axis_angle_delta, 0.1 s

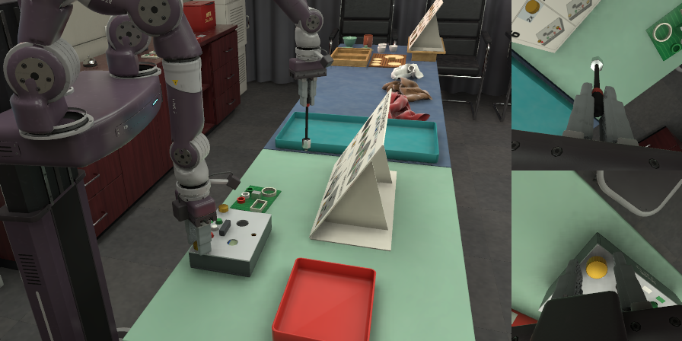R 289 -121 865, 0 0 -100, -68 73 0, 39. L 496 358 1037, 0 0 -100, -89 -45 0, 13. Base. Camera 558 -917 1451, -15 88 -45, 99 15 -3

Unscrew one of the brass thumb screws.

right position: 0.0 0.0 0.0; rotation: 0.24 0.81 0.53 0.3; gripper: 0.0
left position: 0.0 0.0 0.0; rotation: 0.00 -0.45 -0.89 0.1; gripper: 0.0
base: 0.0 0.0 0.0
